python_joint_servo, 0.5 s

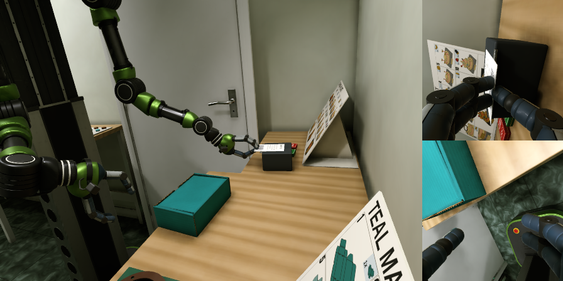R joints 24 -12 93 71 -90 78, 413 -176 911, 21 47 -86, -27 -81 -51, 66, tips 0 -42 145, 12 41 147, -12 41 146. L joints 16 -1 66 6 -25 -8, 602 356 878, 97 21 -16, -15 -3 -99, 0, tips 0 8 145, 12 -5 146, -12 -6 146. Torso joints 792. Base. Camera 952 -551 1247, -49 81 -31, 87 48 -13
right.servo_j([0.417, -0.209, 1.617, 1.233, -1.569, 1.356])
right.gripper.move(0.066)
right.move_thumb(0.000, -0.042, 0.145)
right.move_index(0.012, 0.041, 0.147)
right.move_middle(-0.012, 0.041, 0.146)
left.servo_j([0.280, -0.013, 1.158, 0.103, -0.432, -0.145])
left.gripper.move(0.000)
left.move_thumb(0.000, 0.008, 0.145)
left.move_index(0.012, -0.005, 0.146)
left.move_middle(-0.012, -0.006, 0.146)
torso.move(0.792)
base.move(0.000, 0.000, 0.000)

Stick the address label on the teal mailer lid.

right.servo_j([0.419, -0.212, 1.621, 1.233, -1.571, 1.355])
left.servo_j([0.285, -0.077, 1.309, 0.087, -0.560, -0.129])
left.move_thumb(0.000, -0.005, 0.138)
left.move_index(0.012, 0.007, 0.141)
left.move_middle(-0.012, 0.005, 0.141)
